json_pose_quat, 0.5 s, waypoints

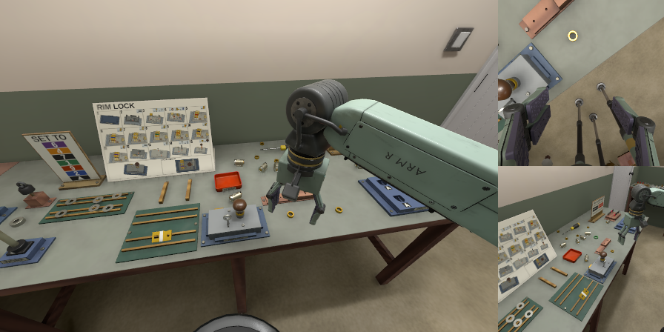R 489 -160 148, 0 -1 -100, -62 -79 1, 84. Base. Camera 241 -14 490, 78 -13 -61, -16 -99 0
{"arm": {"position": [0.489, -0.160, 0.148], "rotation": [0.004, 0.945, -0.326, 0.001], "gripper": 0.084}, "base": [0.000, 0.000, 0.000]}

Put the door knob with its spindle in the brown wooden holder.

{"arm": {"position": [0.558, -0.069, 0.140], "rotation": [0.001, 0.772, -0.636, 0.001], "gripper": 0.058}}
